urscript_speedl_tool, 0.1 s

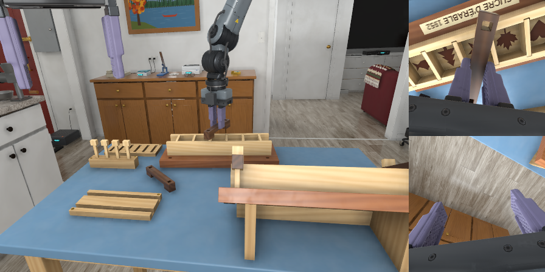R -163 37 324, 0 100 0, 89 0 46, 94. L 32 290 836, 0 100 0, 84 0 -55, 21. Base. Camera 1263, -2 37 93, 100 5 0

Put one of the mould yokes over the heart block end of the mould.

speedl(in_tool([0.000, 0.000, 0.000, 0.00, 0.00, 0.00]), a=5) # right
rq_move(0) # right
speedl(in_tool([0.115, 0.259, -0.003, -0.01, 0.00, -0.85]), a=5) # left
rq_move(255) # left
set_base([0.000, 0.000, 0.00])
